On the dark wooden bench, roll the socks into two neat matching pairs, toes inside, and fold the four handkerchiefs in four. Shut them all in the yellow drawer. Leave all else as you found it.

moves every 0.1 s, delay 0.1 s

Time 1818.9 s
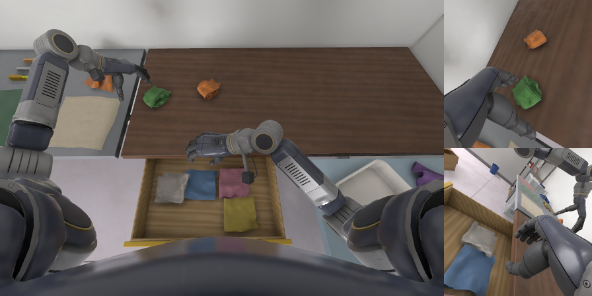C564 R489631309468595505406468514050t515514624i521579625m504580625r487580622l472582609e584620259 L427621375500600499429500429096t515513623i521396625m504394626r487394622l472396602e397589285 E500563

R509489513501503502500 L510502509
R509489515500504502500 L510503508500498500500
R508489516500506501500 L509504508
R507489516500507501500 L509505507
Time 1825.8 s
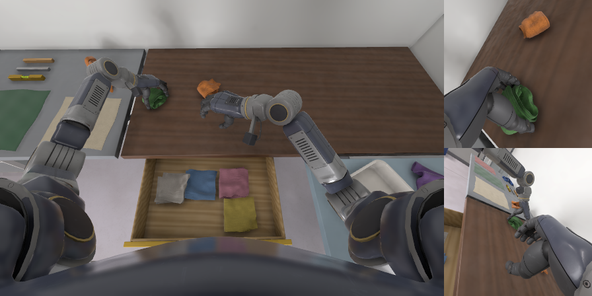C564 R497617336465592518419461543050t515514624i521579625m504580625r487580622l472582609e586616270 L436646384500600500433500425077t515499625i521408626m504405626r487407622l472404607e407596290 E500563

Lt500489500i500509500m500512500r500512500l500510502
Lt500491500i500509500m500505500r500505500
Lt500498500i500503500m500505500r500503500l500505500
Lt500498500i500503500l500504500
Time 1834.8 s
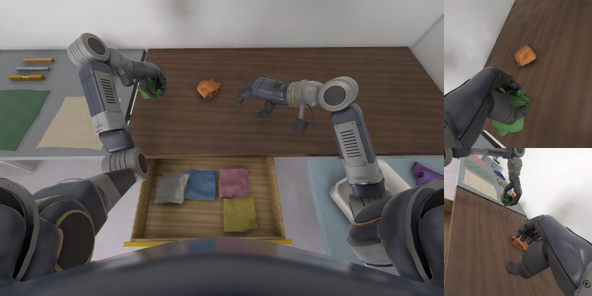C564 R527608341467592521421461548050t515514624i521579625m504580625r487580622l472582609e596613263 L447622369499600500425500434018t515470624i521438625m504438626r487443622l473442609e441612291 E500563

R514497503 L518500471499505500500
R514497504500501500500 L519500469499505500500
R514497504 L520499466500506500500
R513497503 L521499464500506500500
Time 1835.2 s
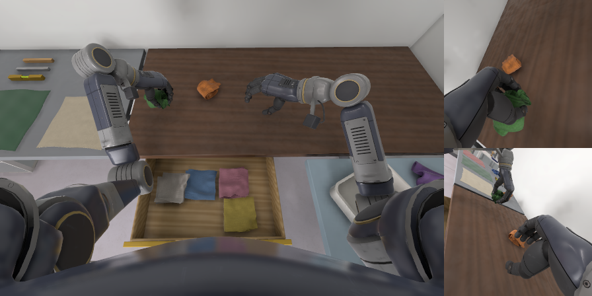C564 R533607343467592521422461548050t515514624i521579625m504580625r487580622l472582609e599611263 L455622356499600500420499440018t515470624i521438625m504438626r487443622l473442609e444618283 E500563

R512496503 L521500462499506500500
R511497503500501500500 L521500461499506500500
R510498503 L521500460500507499500
R509498503500501500500 L521499459500507499500
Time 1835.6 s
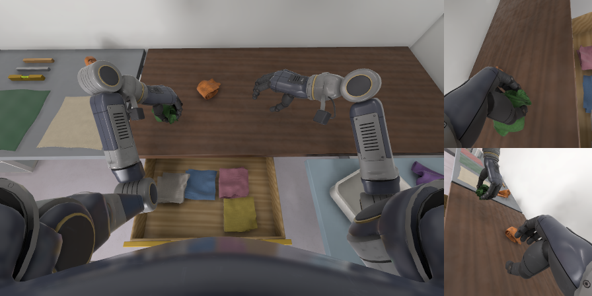C563 R532607345467592521421461548050t515514624i521579625m504580625r487580622l472582609e596611265 L458623339499600500416499446017t516470624i521438625m504438626r487443622l473442609e442624271 E500563

R508498502 L520499460499506500500
R506498501 L519500460499506500500
R504499501500501500500 L517500461499507500500
R502499500 L515500462500508500500
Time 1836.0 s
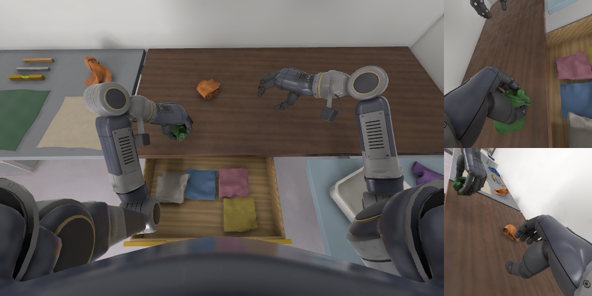C563 R536606347467592521422461548050t515514624i521579625m504580625r487580622l472582609e597610265 L467623321499600500411499454017t516470624i521438625m504438626r487443622l473442609e444628260 E500563

L514501463500509500500
L513504461499510500500
L512507458499510499500
L512510456500510499500
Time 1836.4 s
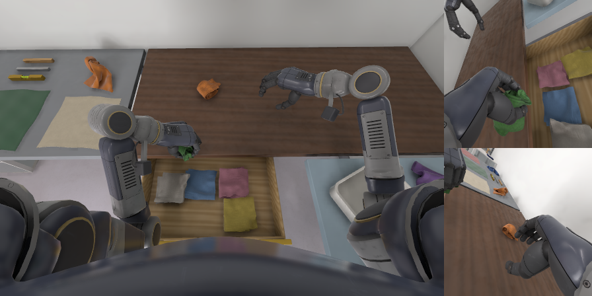C563 R536606347467592521422461549050t515514624i521579625m504580625r487580622l472582609e597610265 L473625304499600500405499467017t516470624i521438625m504438626r487443622l473442609e446629246 E500563

L512512456500511500500
L511514457500511500500
L510516459500510500500
L509517463500510500500e491483450
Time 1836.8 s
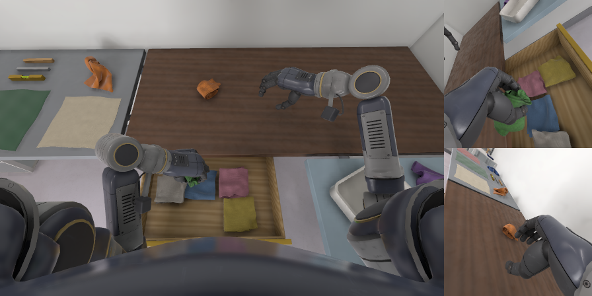C563 R536606347467592521422461549050t515514624i521579625m504580625r487580622l472582609e597610265 L479630286499600500401500483017t516470624i521438625m504438626r487443622l473442609e445625223 E500563

L508517466499510500500
L506518472499509500500
L504518478500509500500
L503517484500509499500
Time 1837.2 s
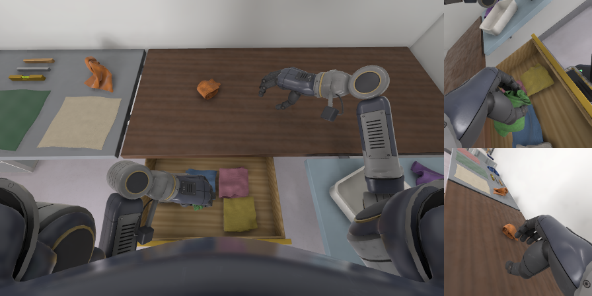C563 R536606347467592521422461549050t515514624i521579625m504580625r487580622l472582609e596610265 L482638272499600500400499497017t516470624i521438625m504438626r487443622l473442609e441617207 E500563

L502515490500508499500
L501515495500505500500
L500515498
L499515499
